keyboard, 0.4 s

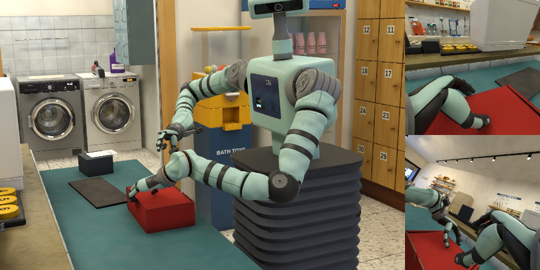R -130 413 1615, -5 70 -71, -56 -61 -56, 39, tips 12 4 104, 13 75 105, 5 37 62. L -192 508 1480, -22 70 67, 93 -6 37, 52, tips 16 -7 104, 18 -73 105, 4 -72 105. Base. Camera 588, 0 21 98, 100 2 0

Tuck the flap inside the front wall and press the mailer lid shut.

R> a36 r4 w71 k2 e12 j4 L> r25 s6 j1 x9 thumb 4 -4 1 index 0 6 0 middle 0 5 0
